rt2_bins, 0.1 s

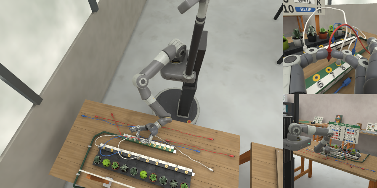R 242 664 109, 66 75 -8, 75 -66 -1, 5, tips 0 -16 158, 30 99 174, 0 12 160, -30 98 174. Base. Camera -3 1033 1547, 19 -47 -86, -97 -23 -9

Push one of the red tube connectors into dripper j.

0 127 128 122 128 128 128 255 128 129 127 128 127 128 128 127 127 128 127 129 128 128 128
